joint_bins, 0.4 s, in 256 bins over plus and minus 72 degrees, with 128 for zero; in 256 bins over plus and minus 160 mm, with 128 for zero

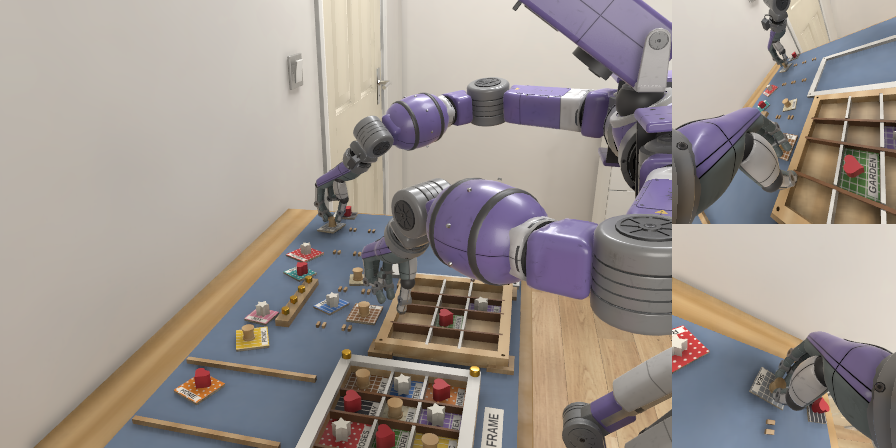R joints 123 32 -102 75 60 -63 69, 691 -174 44, 0 0 -100, 96 -27 0, 12, tips 16 33 124, 24 62 125, 7 59 125, -10 40 63. L joints 115 79 -87 121 91 -50 -4, 462 234 69, 0 -3 -100, -71 70 -2, 29, tips 15 -25 124, 24 -69 125, 6 -69 125, -10 -41 64. Torso joints 369. Base. Camera 289 1052 531, 29 -89 -37, -96 -29 -5

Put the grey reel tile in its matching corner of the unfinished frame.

134 131 132 143 131 125 122 0 128 128 128 128 127 128 128 127 128 128 129 125 125 101 135 74 146 118 94 79 128 128 128 128 128 128 128 128 128 128 128 128 128 128 128 128
